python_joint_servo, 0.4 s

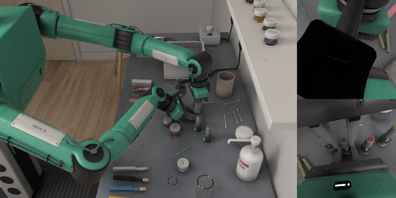R joints 66 15 -86 82 -160 58 -110, 748 42 25, 76 20 -62, 25 -97 -1, 29. L joints 74 5 -67 49 -117 96 -126, 755 44 67, -1 1 -100, -25 97 2, 28. Torso joints 544. Camera 672 -815 842, -9 76 -65, 100 8 -6
right.servo_j([1.157, 0.260, -1.499, 1.438, -2.793, 1.013, -1.928])
right.gripper.move(0.029)
left.servo_j([1.294, 0.083, -1.162, 0.861, -2.040, 1.680, -2.194])
left.gripper.move(0.028)
torso.move(0.544)

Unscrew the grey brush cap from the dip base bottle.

right.gripper.move(0.000)
left.servo_j([1.298, 0.074, -1.163, 0.847, -2.039, 1.679, -2.198])
left.gripper.move(0.000)
